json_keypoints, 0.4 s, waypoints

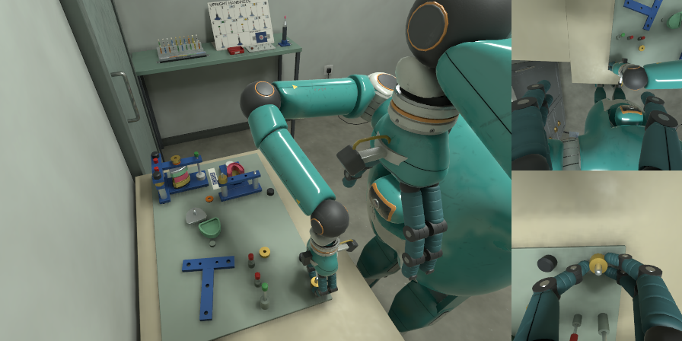R 331 31 28, 0 0 -100, -3 100 0, 20, tips 0 -18 145, 12 19 146, -12 18 147. L 343 146 406, 0 0 -100, 0 -100 0, 126, tips 0 75 145, 12 -74 147, -12 -74 147. Base. Camera 565 336 707, -21 -72 -66, -95 30 -2
{"right": {"points": [331.4, 30.5, 147.9, 332.0, 10.9, 27.9, 330.9, 50.6, 28.0], "thumb": [0.0, -18.1, 145.2], "index": [11.5, 19.3, 146.1], "middle": [-11.5, 18.2, 146.5]}, "left": {"points": [342.5, 146.1, 525.6, 342.7, 72.8, 405.8, 342.5, 218.9, 405.5], "thumb": [0.0, 75.1, 145.4], "index": [11.5, -74.0, 146.6], "middle": [-11.5, -74.0, 146.5]}, "base": [0.0, 0.0, 0.000]}

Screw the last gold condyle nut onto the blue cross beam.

{"right": {"points": [338.1, -17.7, 181.6, 341.9, -29.2, 61.5, 334.4, -5.6, 61.6], "thumb": [0.0, -11.1, 143.2], "index": [11.5, 14.2, 144.7], "middle": [-11.5, 11.2, 144.5]}, "left": {"points": [342.2, 146.1, 525.9, 342.4, 72.8, 406.1, 342.2, 218.9, 405.8]}, "base": [-0.1, 0.0, 0.000]}
